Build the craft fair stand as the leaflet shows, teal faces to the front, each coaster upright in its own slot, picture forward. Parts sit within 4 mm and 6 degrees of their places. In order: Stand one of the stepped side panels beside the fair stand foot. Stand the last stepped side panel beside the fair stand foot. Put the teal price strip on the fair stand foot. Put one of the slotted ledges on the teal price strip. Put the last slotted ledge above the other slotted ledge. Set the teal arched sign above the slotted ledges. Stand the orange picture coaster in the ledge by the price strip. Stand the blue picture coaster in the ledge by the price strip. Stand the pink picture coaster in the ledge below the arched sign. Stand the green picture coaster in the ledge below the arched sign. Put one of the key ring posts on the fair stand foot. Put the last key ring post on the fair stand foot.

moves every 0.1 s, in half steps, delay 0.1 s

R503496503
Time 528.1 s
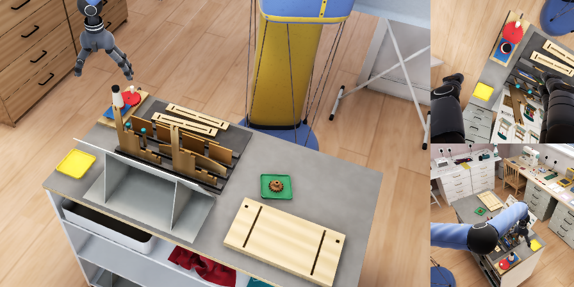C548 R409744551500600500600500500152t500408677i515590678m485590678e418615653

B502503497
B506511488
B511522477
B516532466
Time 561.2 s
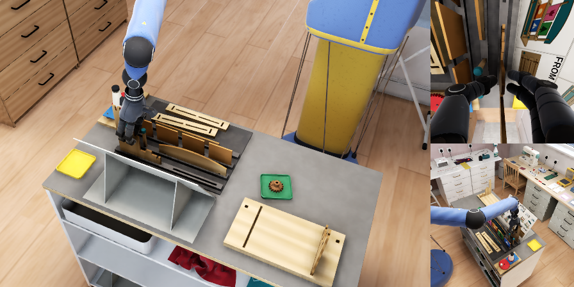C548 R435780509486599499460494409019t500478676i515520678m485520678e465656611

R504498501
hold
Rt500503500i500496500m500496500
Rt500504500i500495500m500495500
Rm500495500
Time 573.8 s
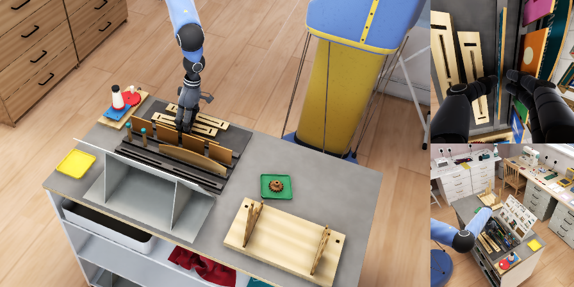C548 R482791533490597480461477411015t500480677i515517678m485518678e457664645

R500522500
R500526500
R500520500
R503514501
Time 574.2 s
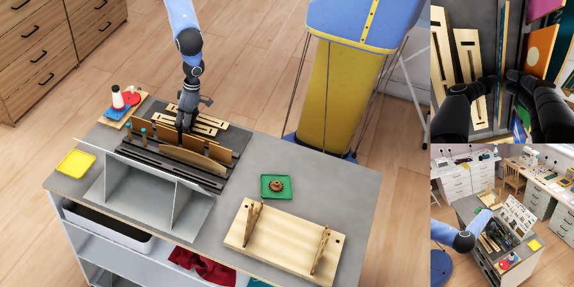C548 R482797533491597479461477411015t500480677i515517678m485518678e457667644

R504510501
hold
R503498501
Rt500504500i500495500m500495500
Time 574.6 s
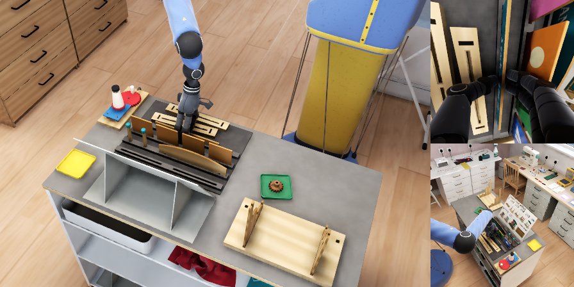C548 R482799533491597479461477411015t500480677i515517678m485518678e457667644

Rt500505500
Rt500505500i500494500m500495500
Rt500505500i500494500m500494500
Rt500505500i500494500m500494500
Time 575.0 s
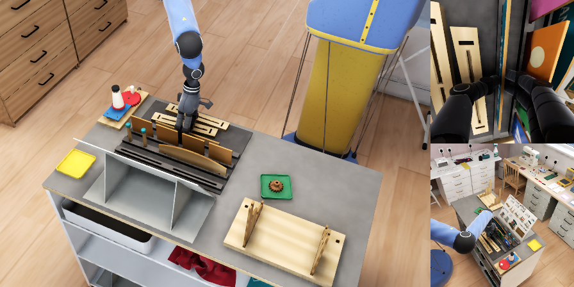C548 R482799533491597479461477411004t500486677i515512679m485512679e457667644

Rt500501500i500499500m500494500
Rt500504498i500496498m500497498
Rt500509496i500493497m500494497
Rt500514493i500489495m500491495
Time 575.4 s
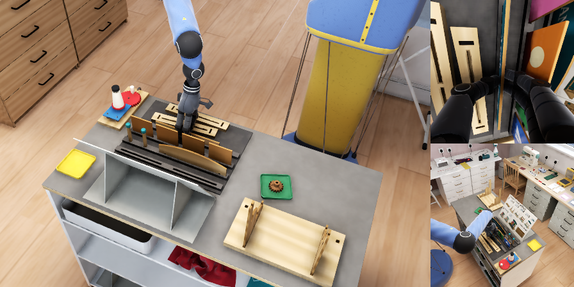C548 R482799533491597479461477411002t500486677i515511679m485511678e457667644

Rt500515493i500489495m500490495
R503494501i500489495
R503482501t500514494e500492500
R504468499e500486506
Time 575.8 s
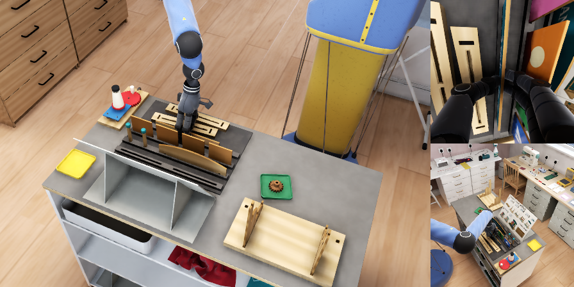C548 R482798533491597479461477411001t500487676i515510678m485510678e457667644

R504458499m500490496e500488506
R506452498e500486506
R517444488e502478493
R536438476
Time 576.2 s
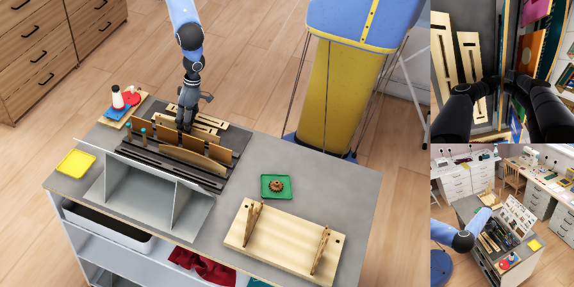C548 R483788532491597478462476411001t500487676i515510678m485510678e457662644

R556436464502500499500
R567436452
R572442444502500499500e515468426
R575452439e520468412
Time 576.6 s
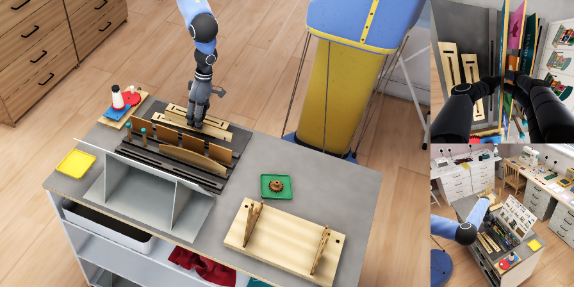C548 R498774520491597479461477411001t500487676i515510678m485510678e460656632

R575462432502500499500e524474409
R575472430504500499500
R573484427
R570490423502500499500e536492403
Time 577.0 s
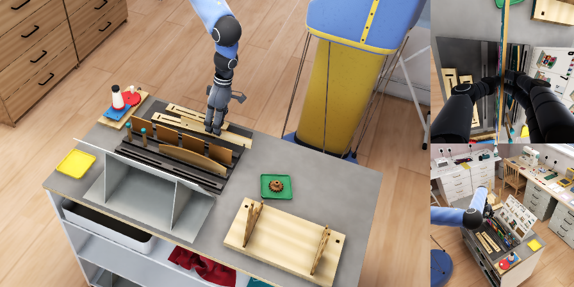C548 R512769506492598481461479410001t500487676i515510678m485510678e466651610

R572492423
R572494423500500500500
R573498425502500499500e546502408
R575498424e551504408
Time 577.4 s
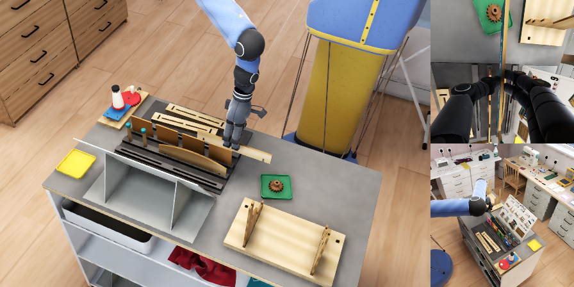C548 R530769487492598483461481410001t500487676i515510678m485510678e477650589

R575498424500500500500e554506412
R575502426e557510415
R575502426502500499500e561512416
R575506426e565512419
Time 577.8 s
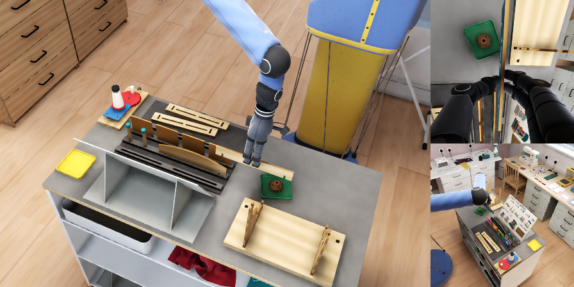C548 R544770473493599484461483410001t500487676i515510678m485510678e490650569

R573510427e566518423
R571516427500500500500e567524426
R571520425e571530427
R570528428499500498500e575530430
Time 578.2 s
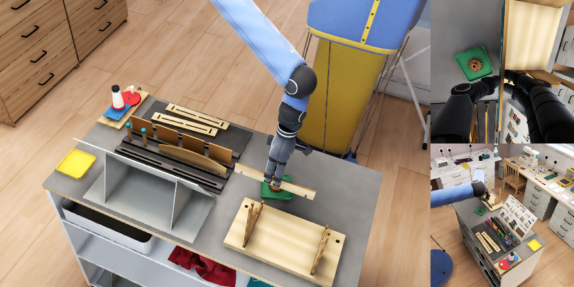C548 R560774456493599486461484409001t500487676i515510678m485510678e506654552

R561532435501500497500
R553532441
R539530458
R526524475
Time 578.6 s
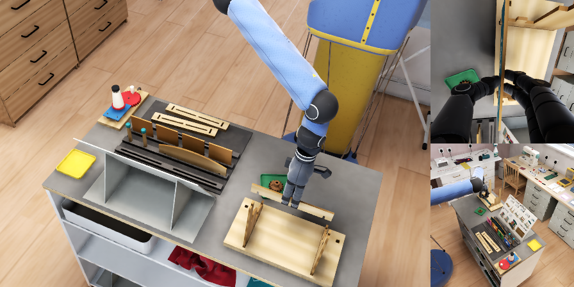C548 R571782443494599488460486409001t500487676i515510678m485510678e520661541

R515518489
R509514495
hold
hold
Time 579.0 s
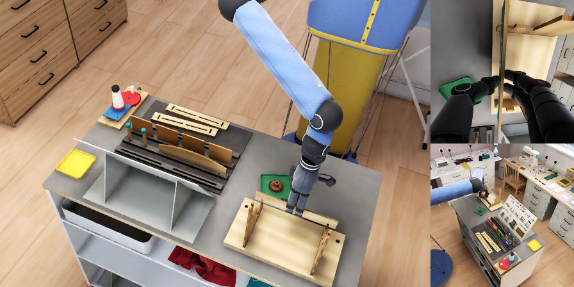C548 R573785441494599487460486409001t500487676i515510678m485510678e522663539

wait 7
R503498501
hold
hold
hold
R503500501
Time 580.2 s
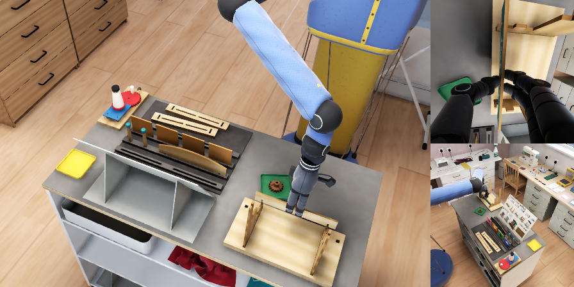C548 R573785441494599486460485409001t500487676i515510678m485510678e522663539

R502504499502500499500
R502508499
R502508499502502499500
R503506501
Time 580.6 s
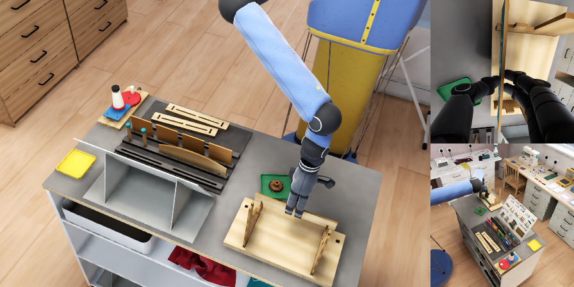C548 R573787441495599488460487409001t500487676i515510678m485510678e523665539

R503506501
R503508503
R505508503e505508496
R504508501e507504496
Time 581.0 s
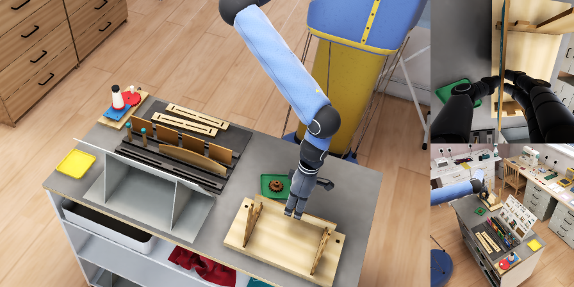C548 R573789441495599488459487410001t500487676i515510678m485510678e523666538

R503508501
R503508501
R503508501
R503510501
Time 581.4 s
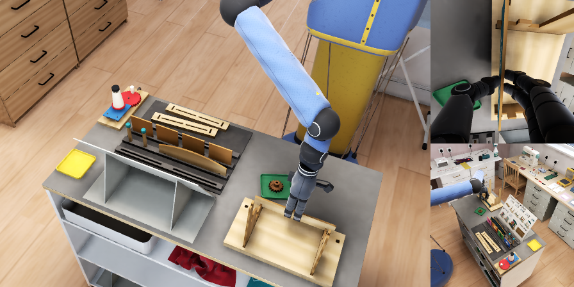C548 R573792441495599488459487409001t500487676i515510678m485510678e523667538

R503508501
R503508501
R503508501
R503508501
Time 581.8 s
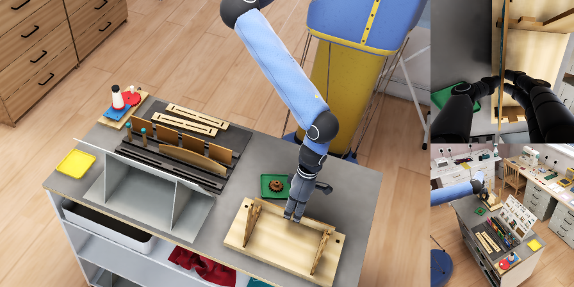C548 R573794441495599488459487409001t500487676i515510678m485510678e524669538

hold
hold
R503498501
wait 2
Rt500509497i500494498m500494498
Rt500501500i500499500m500499500
Rt500499500i500501500m500501500
Rt500498500i500502500m500502500
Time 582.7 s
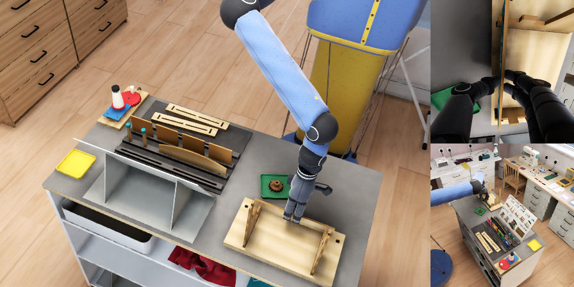C548 R573795441495599488460487410004t500485677i515512679m485512678e524669538

Rt500496499i500503499m500503499
Rt500495500i500507500m500506500
Rt500495500i500506500
Rt500498500
hold
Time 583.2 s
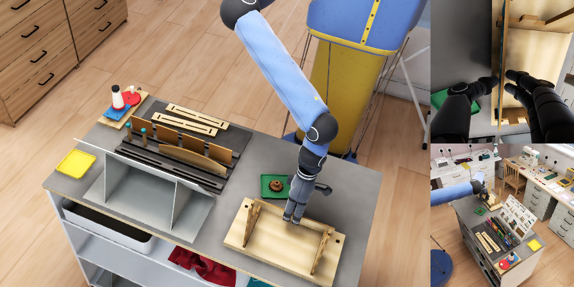C548 R573795441495599488460487409015t500480676i515518678m485518678e524669538

hold
R501490504
R499472509
R490456522
R473446548e452462534
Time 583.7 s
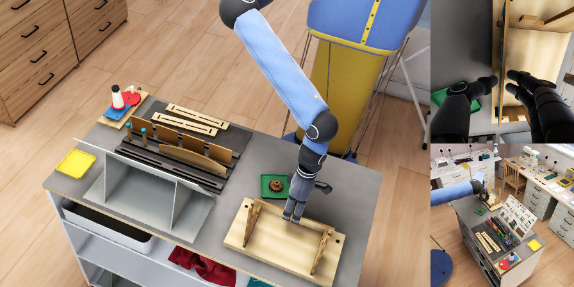C548 R572791442495599488460487409015t500480676i515518678m485518678e521666540

R458448572t500493500i500506500m500507500
R449458585t500485500i500515500m500515500
R447472592t500484500i500516500m500517500
R447478592e427480569
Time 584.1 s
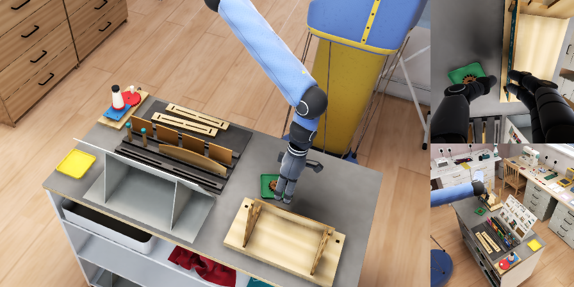C548 R562782458495599487460486410033t500471677i515526678m485526678e504659553

R445482593504500499500
R446484595t500498500
R446486595
R444486595504500499500e439490580
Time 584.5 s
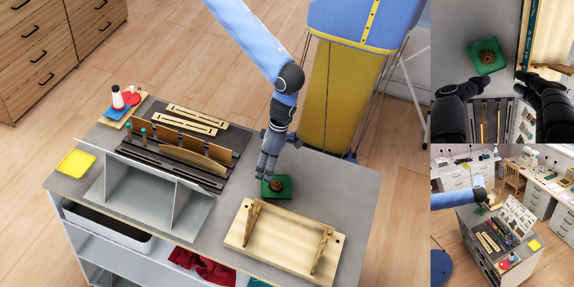C548 R549778478495599488460487410049t500464676i515535678m485536678e488656571

R444486595506500500500e445490578
R444490595e445494584
R444496595506500498500e448498588
R442498596e451502591
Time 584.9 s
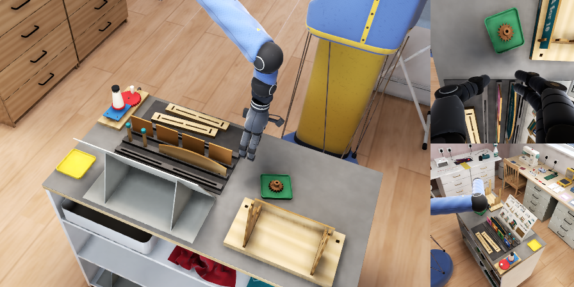C548 R534776502496599490460489409050t500463677i515535678m485536678e475653590

R443502591506500498500e454506592
R441506592e457510595
R440510590504500499500e460514599
R442516588506500498500e465516595
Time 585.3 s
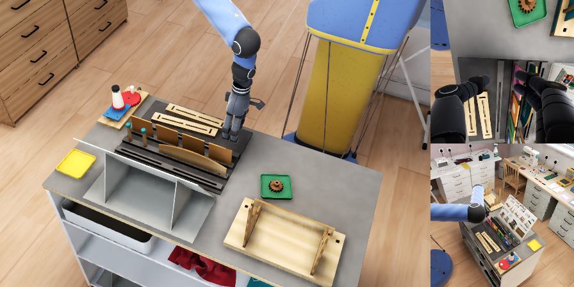C548 R521778522497600492460491409050t500463677i515535678m485536678e465655611

R440524588506498498500e471520593
R439528586506498498500e473522594
R440530584506500498500e478522591
R440532582e484524589
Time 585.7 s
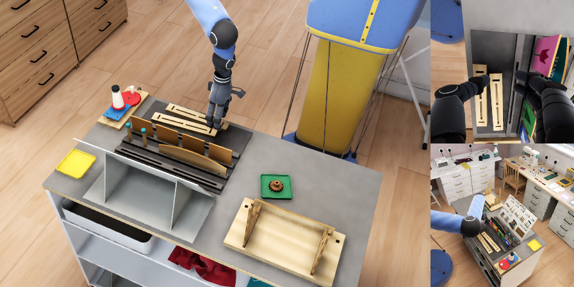C548 R508783538499600495460495408050t500463677i515535678m485536678e459659632

R442534581506500500500e485526586
R444534576506500498500e491524576
R453534563504500499500
R467530548
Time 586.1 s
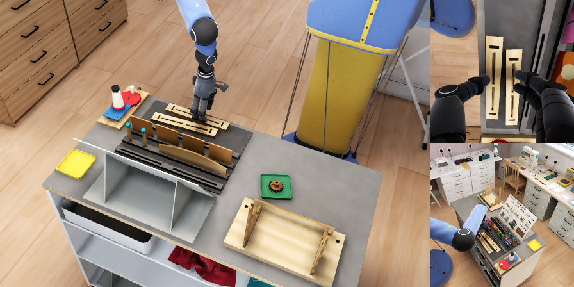C548 R494792557500600499460499408050t500463677i515535678m485536678e457663649

R481522531
R490516516
R496512508
hold
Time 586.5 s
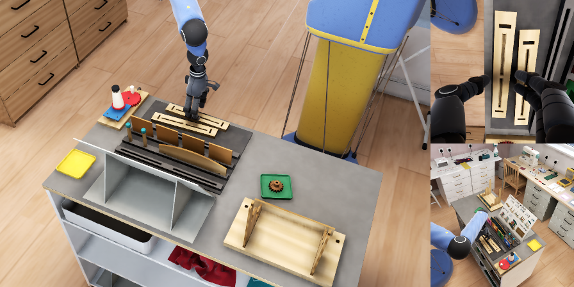C548 R491797561500600499460499408050t500463677i515535678m485536678e457666654

hold
hold
hold
hold
R504502507508500498500
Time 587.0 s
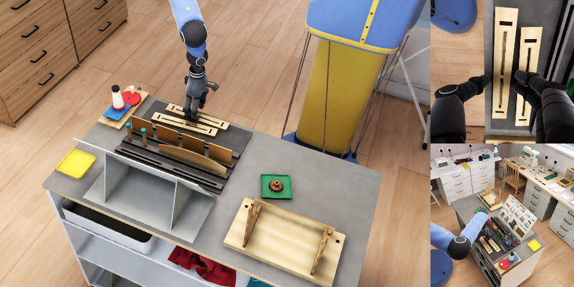C548 R490797561500600499460499408050t500463677i515535678m485536678e457666654

R507506510511500496500
R508514506508500498500
R506518506
R507512517
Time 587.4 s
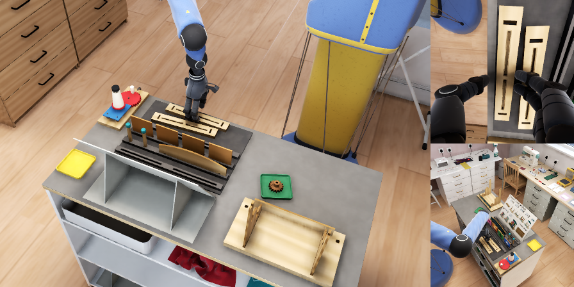C548 R491800563502600505460505408050t500463677i515535678m485536678e457667650

R512502526e500500515
R517500533
R517496526m500498500
R507490510498500501500
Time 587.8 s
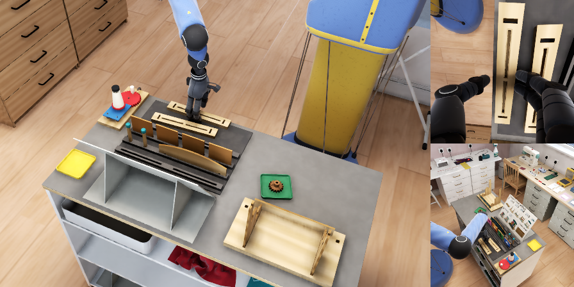C548 R493801568501600504460505408051t500463677i515536678m485537678e457667654

R500484494496500501500
R496486487494500502500
R496492489494500502500
R500496494
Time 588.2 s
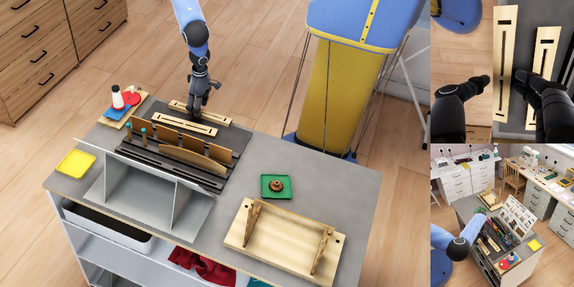C548 R493799566500600501460501408050t500463677i515535678m485535678e457667657

hold
hold
hold
hold
R504498505495500504500
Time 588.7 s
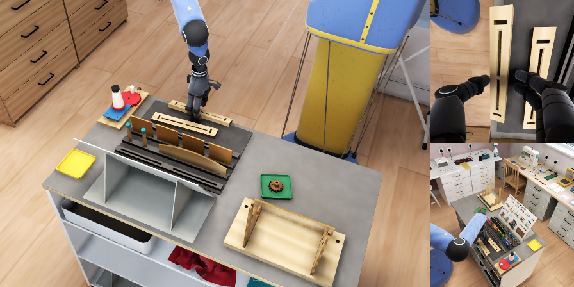C548 R493799566500600500460500408050t500463677i515535678m485535678e457667656

R504500507489500506500
R505502509485500507500
R507502510483500507500
R507502510482500510500
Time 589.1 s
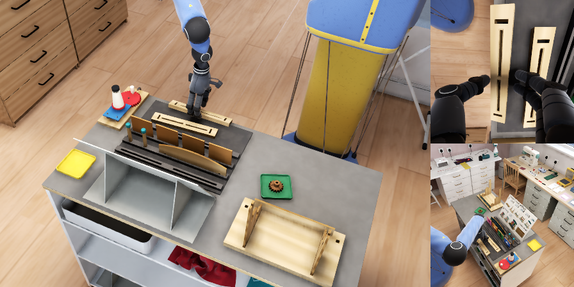C548 R493800567496599491460490409050t500463677i515535678m485535678e457669665

R507502510484498509500
R507502508483498507500
R506502506483500507500
R504506507487500506500
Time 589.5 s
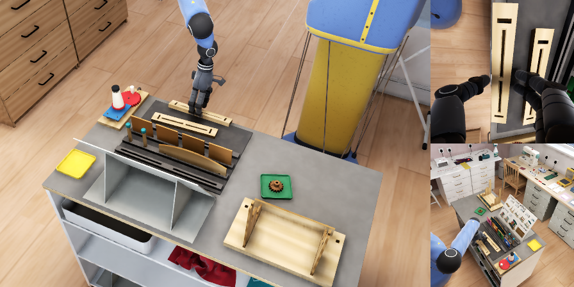C548 R494801569489597478462475411050t500463677i515535678m485535678e457672675

R503510503490500503500
R502512499
R501512497
R504506499498498501500
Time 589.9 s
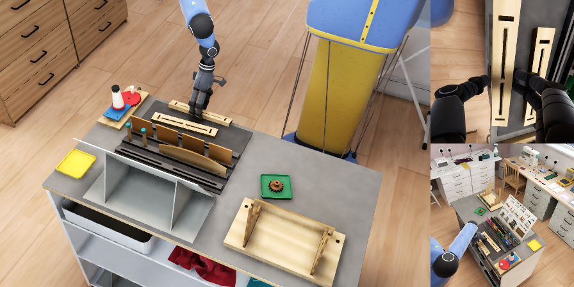C548 R493804569488596475462472412050t500463677i515535678m485535678e458673677

hold
R503496501
hold
Rt500505500i500495500m500494500
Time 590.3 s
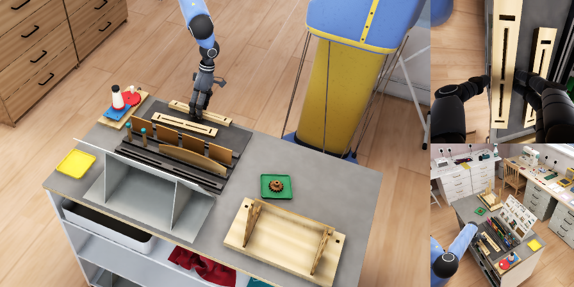C548 R494804569488596474463472411049t500463677i515535678m485535678e458673678

hold
Rt500505500i500494500m500494500
Rt500505500i500494500m500494500
Rt500500501i500494500m500499500
Rt500505499i500496499m500495499
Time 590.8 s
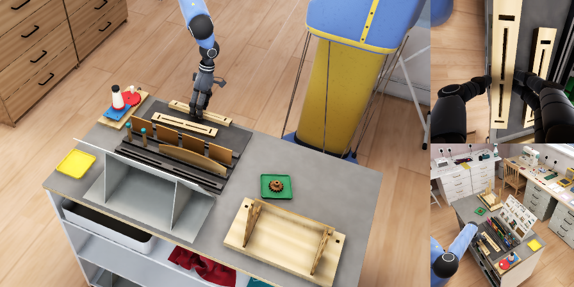C548 R494804568488596474463472411040t500468677i515529679m485530679e458673678

Rt500511496i500493497m500492497
Rt500516494i500490496m500488496
R503490501t500515495
R503474501t500515496i500488497m500488497
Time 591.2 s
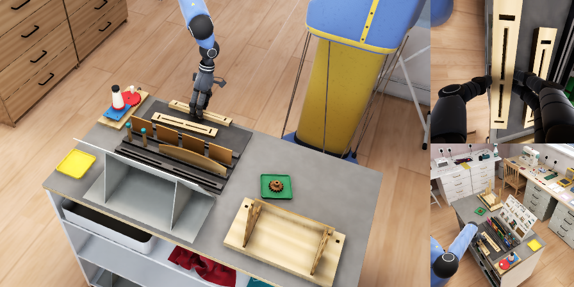C548 R493804569488596474463472411037t500470676i515529678m485529678e458673678

R504462499e501486510
R506454498
R514450483
R527454460502502499500
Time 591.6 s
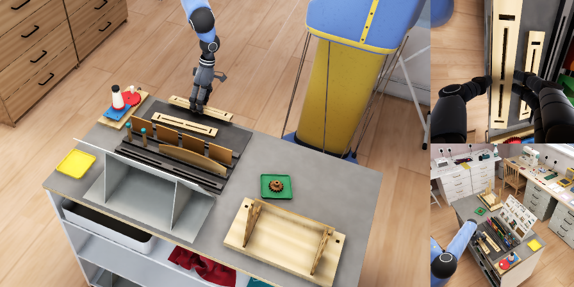C548 R495795567489596474463471412037t500469676i515529678m485529678e458670678

R538458435
R547458416504500501500e492468383
R553456410e498464373
R555456409504500499500e504470379
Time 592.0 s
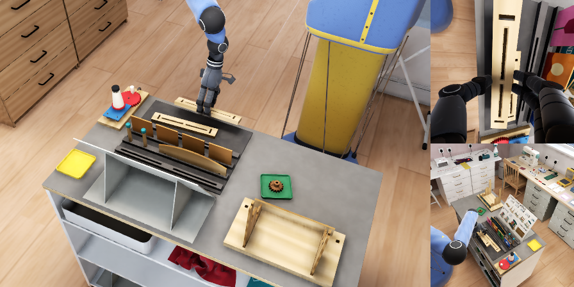C548 R505785548489596476463474411037t500469676i515529678m485529678e457664654

R556460411503500497500e512472379
R556462413504500499500
R556464411504500499500
R555466407504500499500e527476387
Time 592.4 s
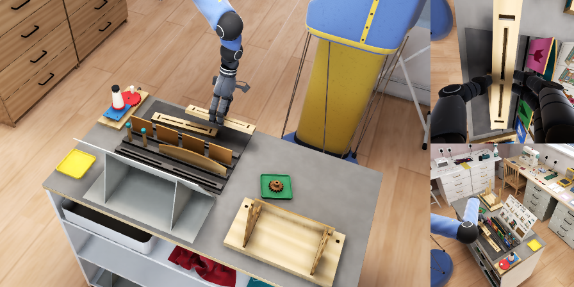C548 R517778528490597479462477410037t500470676i515529678m485529678e461657627

R557472407504500499500e534478387
R558478406506500498500e539482389
R557484407e542492394
R556484405503500497500e546494400
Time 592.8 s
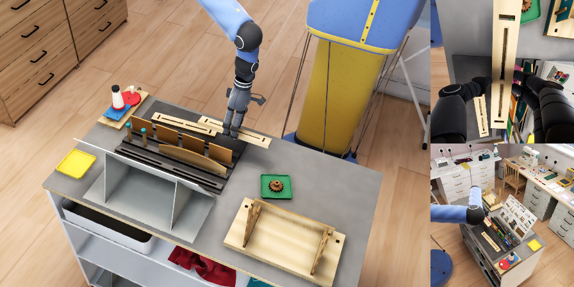C548 R528775510491598483462481410037t500470676i515529678m485529678e470653601

R556484405503500497500e549496403
R553486403504500499500e553498403
R553488403504500499500e557502407
R553490403503500497500e558506412
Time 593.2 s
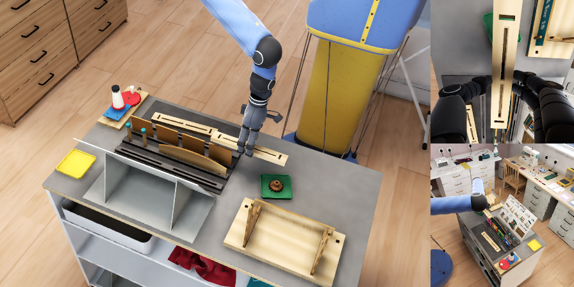C548 R540772488493599487461485409037t500470676i515529678m485529678e482651579

R554496405503502497500e561510416
R553500403503502497500e569512413
R552504404503500497500e574518414
R551510402504500499500e579520417
